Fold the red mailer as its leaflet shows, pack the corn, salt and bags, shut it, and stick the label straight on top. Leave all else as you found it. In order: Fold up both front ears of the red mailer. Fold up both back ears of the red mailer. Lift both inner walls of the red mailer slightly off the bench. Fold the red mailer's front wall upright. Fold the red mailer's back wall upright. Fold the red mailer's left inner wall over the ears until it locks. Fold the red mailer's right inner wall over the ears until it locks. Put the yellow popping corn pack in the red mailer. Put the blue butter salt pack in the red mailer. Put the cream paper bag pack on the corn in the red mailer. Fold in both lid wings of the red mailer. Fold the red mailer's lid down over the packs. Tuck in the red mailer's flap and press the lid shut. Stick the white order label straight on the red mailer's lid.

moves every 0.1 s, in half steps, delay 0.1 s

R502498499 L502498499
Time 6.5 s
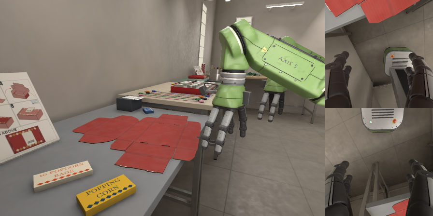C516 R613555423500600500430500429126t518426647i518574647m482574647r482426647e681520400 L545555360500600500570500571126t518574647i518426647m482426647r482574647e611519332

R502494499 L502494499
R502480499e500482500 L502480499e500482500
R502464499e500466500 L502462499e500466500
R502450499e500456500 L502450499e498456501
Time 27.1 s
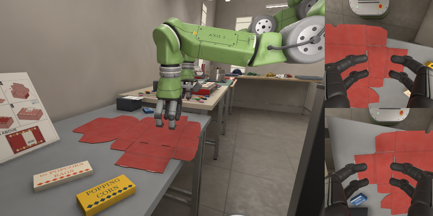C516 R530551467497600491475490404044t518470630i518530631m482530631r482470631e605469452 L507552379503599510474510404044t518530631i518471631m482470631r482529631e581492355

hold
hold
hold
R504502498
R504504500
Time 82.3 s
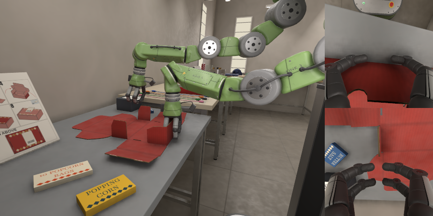C516 R466559474485599505467500406013t518485630i518515630m482515630r482486630e550489458 L514579419505600498476500403043t518530631i518470631m482471630r482529631e570520372

R489554500 Lr500505505
R505542496t500506500i500495500m500495500r500504500
R520522491 Lm500495506
R523508492t500505500i500495500m500495500r500505500
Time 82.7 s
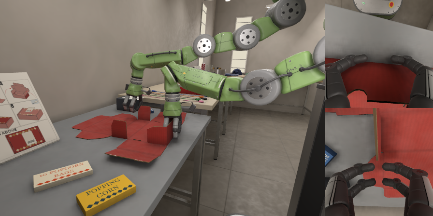C516 R463570474483598506468501405012t518486630i518514630m482514631r482486630e547489459 L514579419505600498476500403044t518530631i518470631m482471630r482529630e570520372

Rt500504500i500495500m500495500r500505500 Li500499499m500495505r500506505
R507490497498500496500i500495500m500495500r500505500
R520474491496500486500t500503500i500495500m500495500r500505500
R534466487495500483500t500500499i500499499m500499500r500501500 Li500498500m500494506
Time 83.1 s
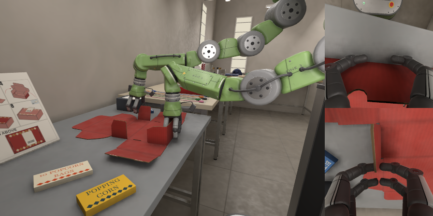C516 R467569473484598506468500405001t518492631i518508631m482508631r482492630e551494458 L514579419505600498476500403043t518530631i518470630m482471630r482529630e570520372

R541464484494500487500t500507495i500488492m500490493r500510494e520504496
R546472482495500489500t500513489i500479483m500481484r500519485 Lr500507505
R548478481498500490500t500517486i500475478m500476479r500524479
R551486482499500492500t500514489i500479484m500480485r500519485
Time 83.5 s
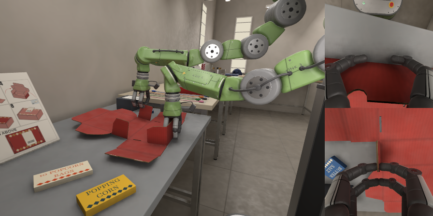C516 R475562469493600502468500405000t518492630i518507630m482506630r482494630e555494457 L514579419505600498476500403044t518530631i518470630m482470630r482529630e570520372

R555492482t500515490r500519487 Lm500493506
R557498481500500500500t500516487i500477482m500478483r500521484
R555504482t500518486i500474480m500476481r500524482 Lr500508506
R554508483499500494500t500518484i500473477m500475479r500525480 Li500499501
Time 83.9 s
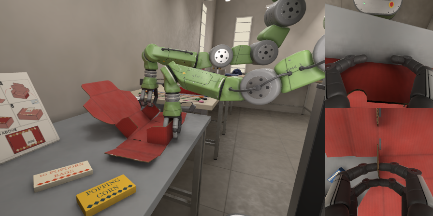C516 R488561465494600502468500405000t518493631i518507630m482505629r482495629e569501454 L513579419505600498476500403044t518530631i518470630m482470630r482529630e570520372

R553512481496500486500t500519484i500472476m500474480r500526480
R553516481494500481500t500519483i500471473 Lm500492506
R554520483494498476500 Lr500509505
R548522485496498480500
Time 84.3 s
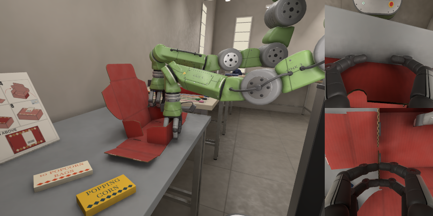C516 R497561462499600500467500405000t518494632i518506633m482505628r482495628e574502453 L514579419505600499475500403044t518530631i518469631m482470630r482529630e571520372

R541520488499500492500t501518485i500473476m500473479r500527480
R528524490500500500500i500473477r500527479
R515530489502500504500 Lr500510506
R506536489502500504500 Li500500499m500491506
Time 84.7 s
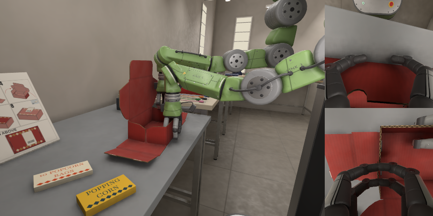C516 R506563460503600499468500405000t518495630i518504630m482505629r482495629e580504452 L514579419505600499476500403044t518530631i518469631m482470630r482529630e570520372

R504542485501500502500
R504544485499500498500r500527480
Rt500514489i500478482m500478485r500523486
R504540489497498493500t500510492i500483487m500484490r500518491 Lm500490506
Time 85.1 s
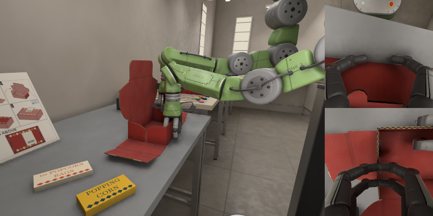C516 R506564459497600502467501406000t518495630i518504630m482504628r482493627e583506451 L514579419505600498476500403043t518530631i518470630m482471630r482530630e570520372

Rt500506495i500489492m500489495r500513496 Lr500510506
R505540491t501502498i500496497m500496500r500507500 Lr500511506
Rt501509493i500485489m500486493r500518493 L503520492495502489500t500502500i500496500m500487506r500513505
Rt501516487i500476479m500478484r500526484 L498498486497512488500m500486506r500514505e488498503
Rt500518486i500475478m500476482r500528483 L495470485498514490500e488492503
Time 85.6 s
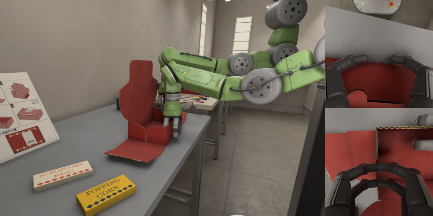C516 R506564458496600502467500406000t518494629i518505629m482503627r482492626e583506450 L514579418506600498474500403044t518530631i518470630m482470631r482530631e570520373

Rm500476483 L493440490499512494500r500509502
Ri500474479 L494414496i500500501m500503498r500495498
L499406498498502496500i500501500m500509495r500491496
L486422482501502497500t500498500i500503500m500510495r500489496
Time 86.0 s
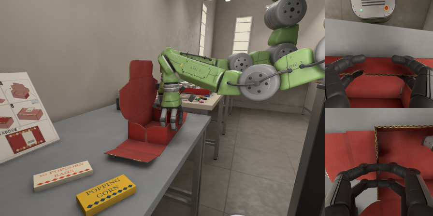C516 R505564458497600502467501405000t518495629i518505629m482503626r482492626e584506450 L513567416508600498466501406049t518532631i518467630m482458636r482542635e569516372

Rt500518487m500475483 L457456453504500500500t500501501m500504500r500495500
Re496510500 L437484432508500503500t500497501i500508498m500508501r500491500e483484472
Ri500473479r500529483 L431492423511500504500t500502501i500501500m500503499r500498499
L431494423511500504500t500499501i500504499m500505498r500496498
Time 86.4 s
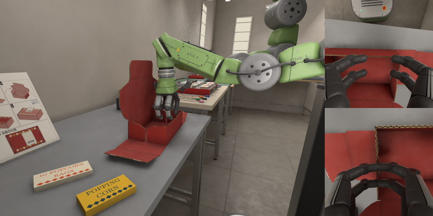C516 R505564458497600502468501405000t518495629i518505629m482503627r482492626e584507450 L506556408508600501466504406045t518531632i518470630m482467633r482532632e566510370

L432492425509498505500t500493496i500511496m500512493r500489494
L431496428509498505500t500500499i500500501m500501499r500499499
L433506427510500502500t500501499i500495502m500497501r500503501
L434518426509500500500
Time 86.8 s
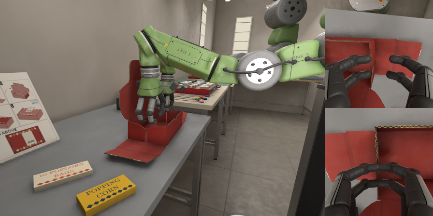C516 R505564458497600502467501405000t519495629i518505629m482503627r482492626e584507450 L492554392505599509466510406033t518527630i518478628m482477628r482523628e559509364

L434528426508500499500m500496501r500504501
L443544431506500499500
L458562440504500500500
L475558459e487524482
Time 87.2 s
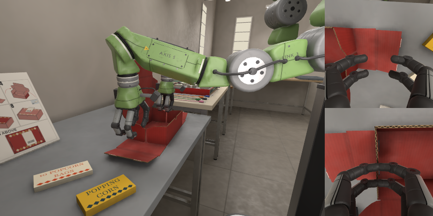C516 R505564458497600502467501405000t519495629i518505629m482503627r482492626e584507450 L479560376506599516466517407044t518530631i518470631m482470631r482530631e550509357

L490530483e499518492
Le504508498
hold
hold
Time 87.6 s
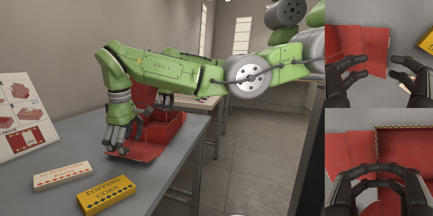C516 R505564458497600502467501405000t519495629i518505629m482503627r482492626e584507450 L476567370506598517466518408044t518530631i518470631m482470631r482530631e548512355

hold
L498540501
L500572500
L500564500
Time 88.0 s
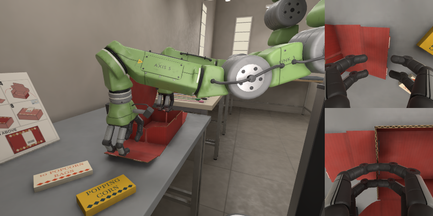C516 R505564458497600502467501405000t519495629i518505629m482503627r482492626e584507450 L476569370506598516466517408044t518530631i518470631m482470631r482530631e548513355

L499538503
L500518509
L504506514
L507500521
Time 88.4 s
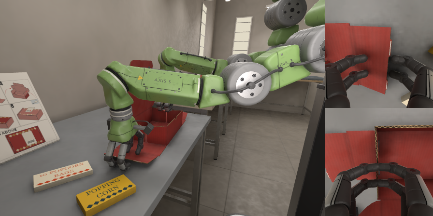C516 R505564458497600502467501405000t519495629i518505629m482503627r482492626e584507450 L476579371506598516466517408044t518530630i518470631m482470631r482530630e549516355

L508498527
L509484529505500498500
L509466531509500496500
L509456529511500495500
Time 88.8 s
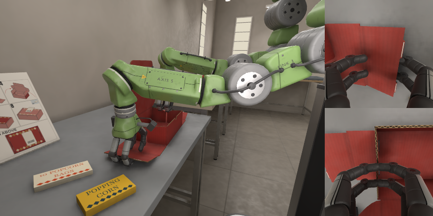C516 R505564458497600502467501405000t519495629i518505629m482503627r482492626e584507450 L478577376506598518466519408044t518530631i518470631m482470631r482530631e550516357

L509454531513500494500
L511450535513500494500t500500501i500503499m500503499r500496499
Ri500473478 L512448541513500494500t500497500i500508498m500508498r500492498
L513450544511500495500t500494499i500511496m500511496r500488496
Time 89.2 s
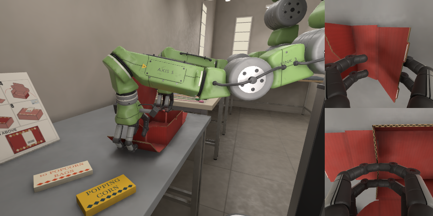C516 R505564457496600502468501405000t519495629i518505629m482504627r482492626e584507450 L480567382509596526467528410045t518531631i518470631m482471631r482531631e551513357

L515452548507500497500i500508497m500508497r500490497
L518460555t500496498i500505499m500505499r500492498
L520466559t500503500i500492503m500492503r500506503
L521472563t500505500i500490503m500490503r500510503e508492523
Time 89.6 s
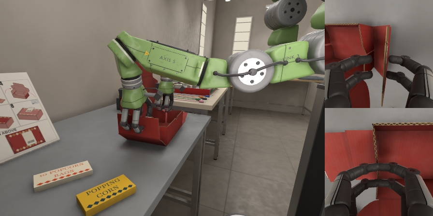C516 R505564457497600502468501405000t518495629i518505629m482504627r482493627e583507450 L484556392510594532468533411029t518525630i518480627m482480627r482522628e552509359

L522478565497502499500t500505501r500511503e509496525
L523492566496502500500t500502501r500507502e510500526
L522504569492500501500r500501500e512504527
L523516566490500502500r500498499
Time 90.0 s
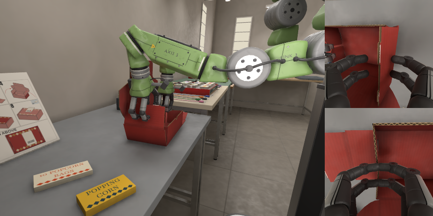C516 R505564457497600502468501405000t518495629i518505629m482504627r482493627e583507450 L488552405510595530467531411044t518531630i518471630m482471630r482533631e554508365

L521524563491500504500r500497499
L519536557487500506500t500497500
L515538548485500505500t500499500i500498500m500497500r500499500
L507492525488500503500
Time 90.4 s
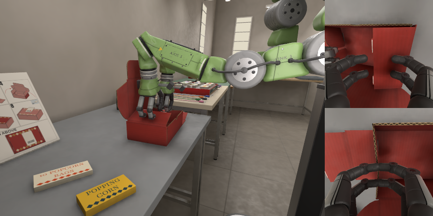C516 R505564457497600502468501405000t518495629i518505629m482504627r482493627e583508450 L493556417507597521467522408044t518531631i518470630m482471630r482532630e556509371

L498438501t500499501i500500501m500500501r500498501
L487420471i500501500
L478436446t500499500i500501500r500498500
L470464423m500501500
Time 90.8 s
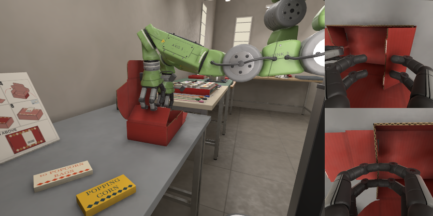C516 R505564457496600502468500405000t518495629i518505629m482504627r482493627e583508450 L493547418505599516466517407044t518530631i518470631m482469631r482530631e555504373

L464486409
L461498403
L461498402
L461500402
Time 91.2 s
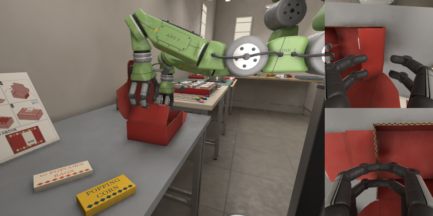C516 R505564457497600502468500405000t518495629i518505629m482504627r482493627e583508450 L486542399506598517466518408044t518530631i518470630m482470631r482530631e553501366

L463508403
L465524406
L467534416
L480526450
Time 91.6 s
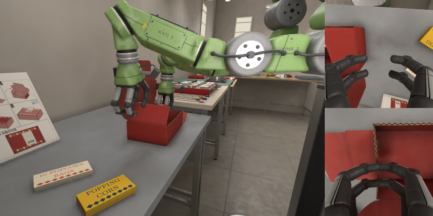C516 R505564457497600502468500405000t518495629i518505629m482504627r482493627e583508450 L478545376506598517466518408044t518530631i518470630m482470631r482530631e547502356

L493510485
L498502501
hold
L500500511
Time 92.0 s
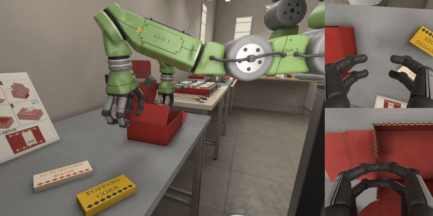C516 R505564457497600502468501405000t518495629i518505629m482504627r482493627e583508450 L476547371506598517466518408044t518530631i518470630m482470631r482530631e547502355

L514498546504500498500
L528498584507500497500
L536500600509500496500
L534506596509500496500
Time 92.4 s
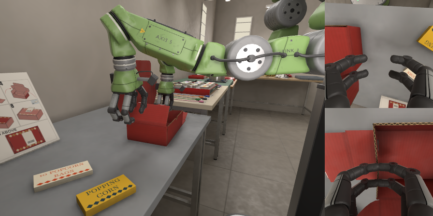C516 R505564457497600502468501405000t518495629i518505629m482504627r482493627e583508450 L479547380507598519466520408044t518530631i518470630m482470631r482530631e549502358

L524526575507500497500
L516546552507500497500
L515548548514500496500
L516542550519500494500
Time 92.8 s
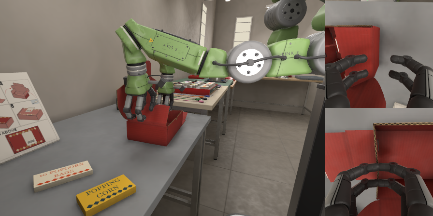C516 R505564457497600502468500405000t518495629i518505629m482504627r482493627e583508450 L485551396509597524467526409044t518530631i518470630m482470631r482530631e553505363

L510544533515500493500
L502548510
L502546510500500500500
L506540519495500502500i500501501
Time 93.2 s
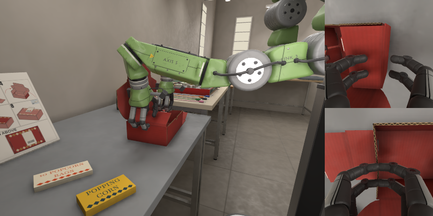C516 R505564457496600502468500405000t518495629i518505629m482504627r482493627e583508450 L488560403512593534468536412044t518530631i518470630m482470630r482530631e553510363

L506534519491498504500
L506530513486500504500t500497500i500499501m500499501r500497500
L502520504486500504500t500496499i500504500m500504499r500495499
L497514499488500503500i500506498m500506498r500494498
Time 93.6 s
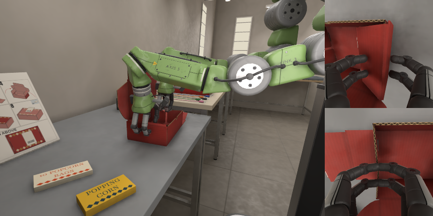C516 R505564457496600502468501405000t519495629i518505629m482504627r482493627e583508450 L489566406510595529467531411043t518529631i518470630m482470630r482529631e555512365

L496512495489500505500t500498499i500506499
L495510494489500505500r500498499
L497508493490500502500
L497508493490500502500
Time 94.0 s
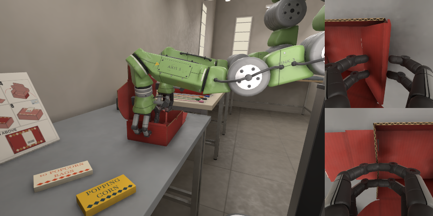C516 R505564457496600502468500405000t519495629i518505629m482504627r482493627e583508450 L489568406507597522467523409037t518526630i518473630m482473629r482524629e556513366

L497508493489500505500
L497508493489500505500m500502500
L498508495490500502500t500498500i500505499m500504500r500497500
L497508497490500502500t500497500m500504500
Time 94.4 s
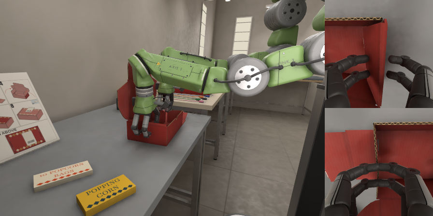C516 R505564457496600502468500405000t519495629i518505629m482504627r482493627e583508450 L488570404505599515466516407036t518525630i518474630m482474629r482524629e556513367

L497508499490500502500m500505500r500497500
L497508499489500505500t500497500i500504500r500498500
L498508496489500505500t500497499i500504499m500505499r500497499
L499510498490500502500t500497499i500505499m500505499r500496499
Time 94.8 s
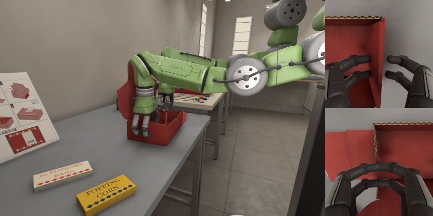C516 R505564457496600502468500405000t519495629i518505629m482504627r482493627e583508450 L488571404503600508466509406029t518522630i518477629m482477629r482521629e556513369

L497510499490500502500t500496499i500506499m500506499r500495499
L497508499491500504500t500496499i500506499m500506499r500495499
Lt500496499i500507498m500507498r500495498
Lt500496499i500508498m500508498r500494499
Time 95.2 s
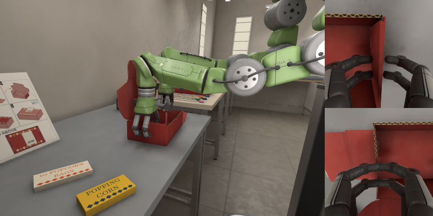C516 R505564457496600502468500405000t519495629i518505629m482504627r482493627e583508450 L488572403500600501466501406019t518517628i518482628m482482628r482515628e557514370

Lt500496499i500508497m500508497r500494498
Lt500496499i500509497m500509497r500494498
Lr500494498
Lt500497499i500510496m500510496r500493497
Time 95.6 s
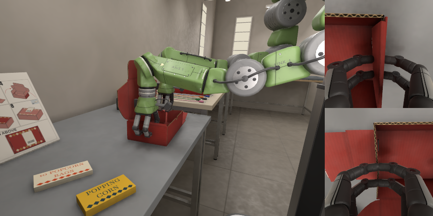C516 R505564457496600502468500405000t519495629i518505629m482504627r482493627e583508450 L488572403500600501466500406014t518514628i518484628m482484628r482513627e557514370

Lt500497499m500510495r500492497
Lt500496498i500511494m500511494r500492496
Li500511494m500511494r500491496
Lt500496498i500512494m500512494r500490496
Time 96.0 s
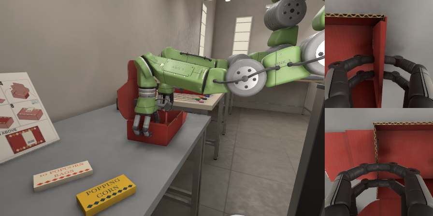C516 R505564457496600502468500405000t519495629i518505629m482504627r482493627e583508450 L488572403500600501466500406012t518513628i518484628m482485629r482513627e557514370

Li500513493m500513493r500490495
Lt500495497m500514492
Li500514492r500489494
Lt500494497i500515491m500515491r500488494
